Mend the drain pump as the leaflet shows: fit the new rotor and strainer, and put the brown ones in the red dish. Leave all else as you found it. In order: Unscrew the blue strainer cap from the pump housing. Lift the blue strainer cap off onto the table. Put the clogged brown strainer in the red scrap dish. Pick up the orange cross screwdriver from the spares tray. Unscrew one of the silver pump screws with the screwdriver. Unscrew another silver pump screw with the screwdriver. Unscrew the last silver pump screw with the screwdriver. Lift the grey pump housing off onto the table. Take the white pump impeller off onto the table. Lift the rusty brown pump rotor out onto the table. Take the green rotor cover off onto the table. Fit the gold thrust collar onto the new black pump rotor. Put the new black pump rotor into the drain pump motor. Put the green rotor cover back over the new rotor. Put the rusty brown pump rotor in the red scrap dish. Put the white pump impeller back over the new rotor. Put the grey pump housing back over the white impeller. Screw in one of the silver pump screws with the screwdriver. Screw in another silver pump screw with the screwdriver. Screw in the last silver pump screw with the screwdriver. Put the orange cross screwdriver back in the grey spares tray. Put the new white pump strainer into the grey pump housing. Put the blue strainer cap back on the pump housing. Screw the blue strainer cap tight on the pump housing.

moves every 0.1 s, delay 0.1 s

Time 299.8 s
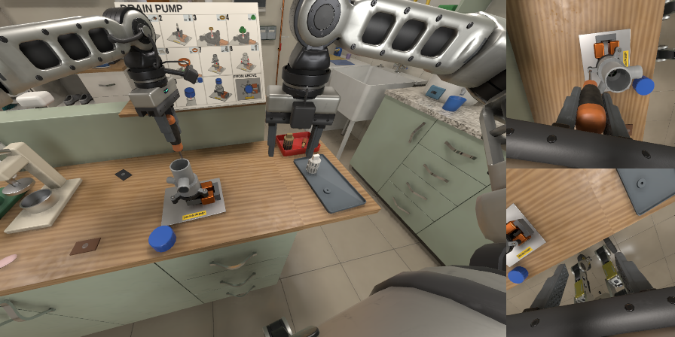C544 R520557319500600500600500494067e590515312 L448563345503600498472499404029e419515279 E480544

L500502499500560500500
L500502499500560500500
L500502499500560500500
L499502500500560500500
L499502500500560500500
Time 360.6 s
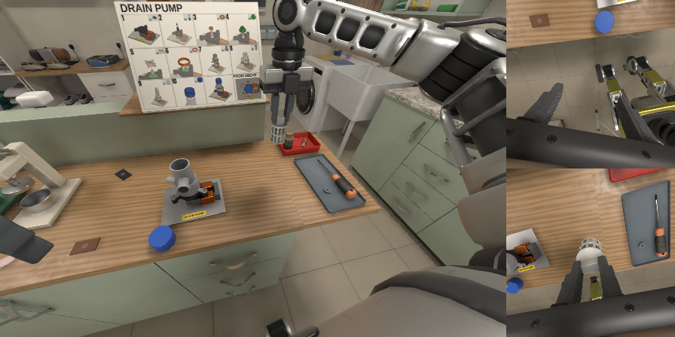C544 R512555352501600500597499524023e572515320 L432548267500600500599500488077e376517229 E480544

R441489481500498501500e454489507
R441490481e451490504
R442490481500499500500e450490500
R444492481500498500500e451492496
R447495482
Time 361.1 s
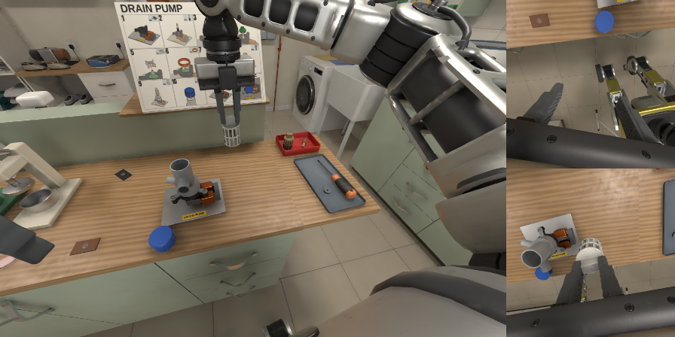C544 R480550342501600499596500527023e545510321 L432549267499600500599501488077e376517229 E480544

R455502485501499501500
R462509488
R467515489
R470517490
R476515492
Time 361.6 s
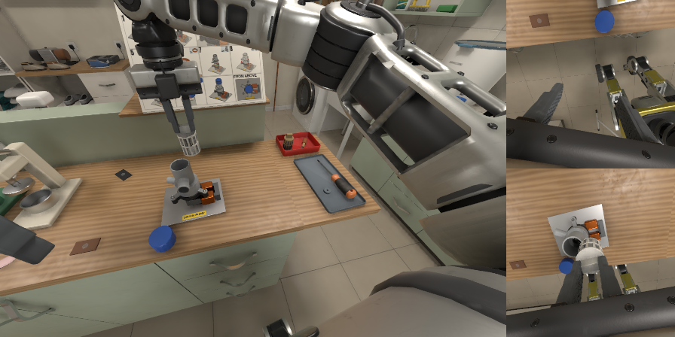C544 R456555333500600500596500528023e525512317 L432549267500600500599500488077e376517229 E480544

R483511495
R492505498
R497501499
R500500500
hold
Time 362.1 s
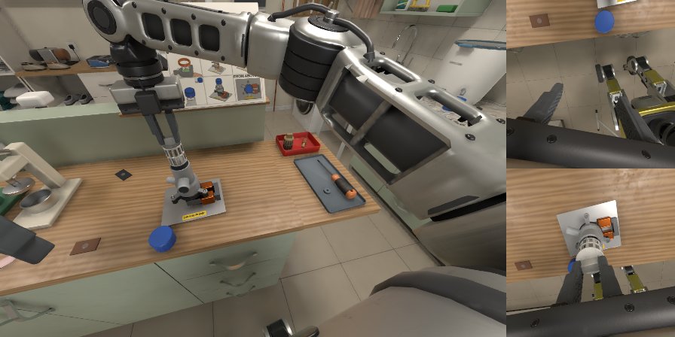C544 R451558332500600500596500528023e521513316 L432549267500600500599500488077e376517229 E480544

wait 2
R500501500
R500503499
R500505499
R500505500
R500504500
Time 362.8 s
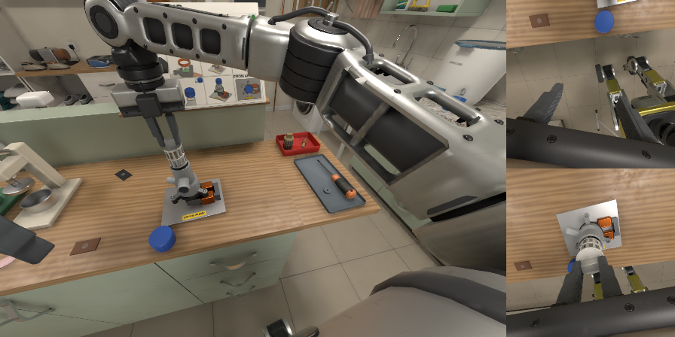C544 R451559332500600500596500528023e521514316 L432549267500600500599500488077e376517229 E480544

R500503500
R500503500
R500504500
R500504500e500499500
R500505500e500499500
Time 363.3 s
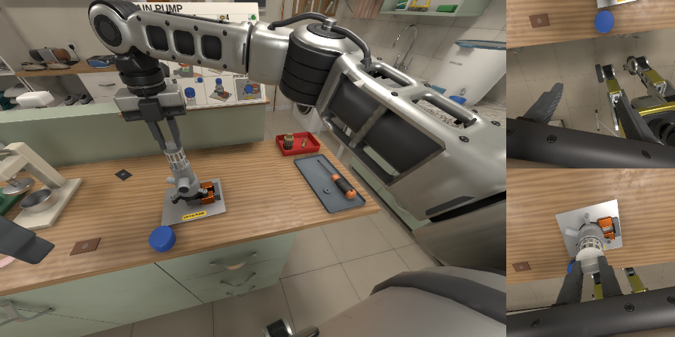C544 R451562332500600500596500528023e521515317 L432549267500600500599500488077e376517229 E480544

R500503500
hold
hold
hold
R500506499
R500512500
